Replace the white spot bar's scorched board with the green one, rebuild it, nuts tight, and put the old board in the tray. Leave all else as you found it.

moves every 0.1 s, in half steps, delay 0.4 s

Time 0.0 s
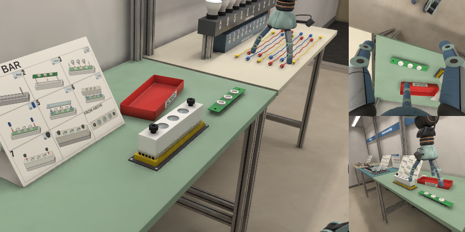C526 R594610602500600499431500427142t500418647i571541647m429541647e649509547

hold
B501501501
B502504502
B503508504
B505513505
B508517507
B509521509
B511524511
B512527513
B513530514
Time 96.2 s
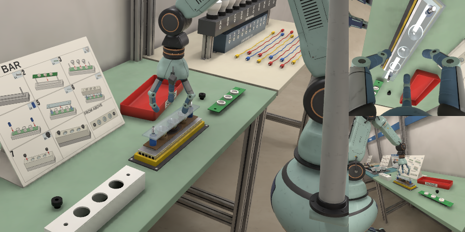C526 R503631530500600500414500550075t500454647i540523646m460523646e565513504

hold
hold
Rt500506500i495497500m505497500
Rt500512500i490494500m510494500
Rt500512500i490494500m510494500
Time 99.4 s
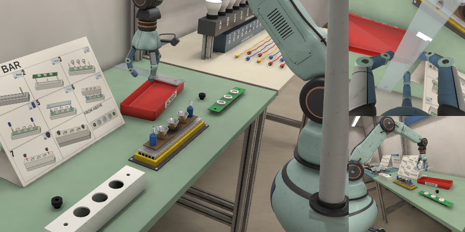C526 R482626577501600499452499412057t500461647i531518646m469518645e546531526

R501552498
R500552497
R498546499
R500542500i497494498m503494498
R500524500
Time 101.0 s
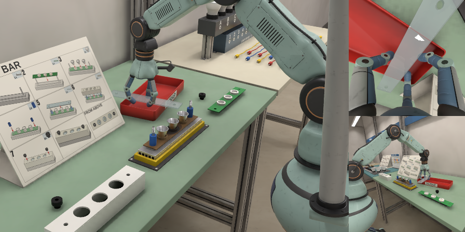C526 R480650579500600500467500406055t500461647i528518645m472519645e539543532

hold
hold
hold
Rt500505499i498497499m502497499
R500500500500498500500t500499500i500499500m500499500
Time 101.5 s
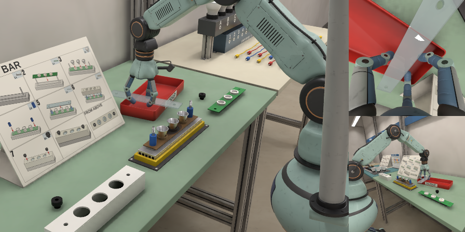C526 R480650579500600500467500406054t500461647i527519645m472519645e539543532

Rt500498500i502501500m498501500
R500500500500500500500t500496500i504502500m496502500
R502500501500502500500t500493500i510505501m490505501
Rt500493500i511504501m490504501
R500500500t500497500
Rm496500500
Ri502500500
Rt500501500
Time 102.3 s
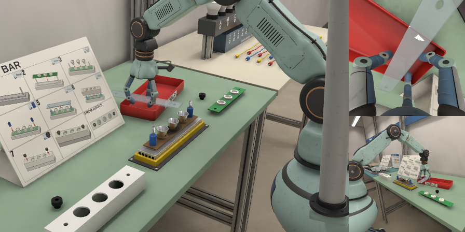C526 R481650579500600500467500406063t500457647i531521646m468521646e539543532

R500490500
R500470500
R509450494t500512500i490494500m510494500
R525436484500504500500
R548436466500508500500t500512500i490494500m510494500
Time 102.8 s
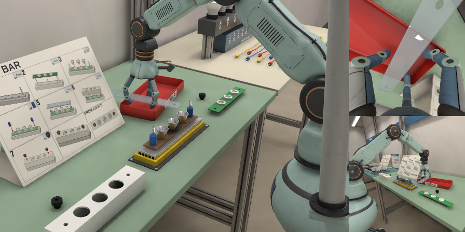C526 R481650579500600500467500406076t500454647i540523646m461523646e539543532

R573448448500510500500t500513500i490494500m510494500
R589460437498510499500t500502500i498499500m502499500
R596468430498512499500t500505498i494496498m506496498
R595478432500512497500t500504500i496497500m504498500
R593486435500512497500t500505500i496498500
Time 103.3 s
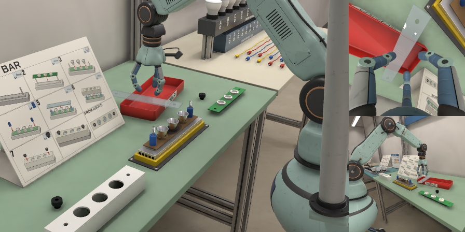C526 R488636574499600500463500407053t500466647i530518647m470517647e546533527

R578498444498512499500i497499501
R558512457498508499500t500502499i497499499m503499499
R534520476497506498500t500505498i493496497m507496497
R514518491t500502499i498499499m502499499
R503510500t500504499i496497499m505497499
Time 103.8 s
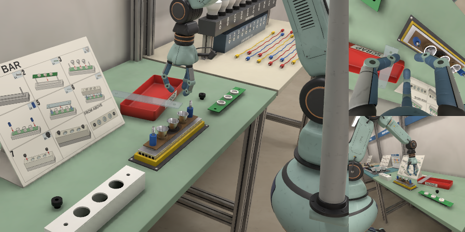C526 R513629557499600501453501412037t500474647i523514646m477513646e565515512

R500504500t500497502i503501502m497501502
hold
Rt500497501
hold
hold
